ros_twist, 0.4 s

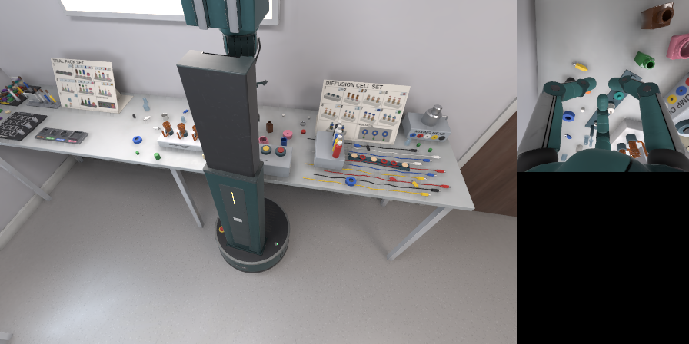R 374 95 133, -1 1 -100, -100 6 1, 22, tips 0 -20 151, 16 9 151, -16 9 151. Base. Camera -715 -316 986, 58 20 -79, 29 -96 -3

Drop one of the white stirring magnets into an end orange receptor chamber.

twist: {linear: {x: 0.120, y: -0.206, z: -0.005}, angular: {x: 0.01, y: -0.01, z: -0.62}}
gripper: {position: 0.031}
thumb: {thumb_x: 0.000, thumb_y: 0.000, thumb_z: 0.000}
index: {index_x: 0.000, index_y: 0.000, index_z: 0.000}
middle: {middle_x: 0.000, middle_y: 0.000, middle_z: 0.000}
cmd_vel: {linear: {x: 0.000, y: 0.000}, angular: {z: 0.000}}
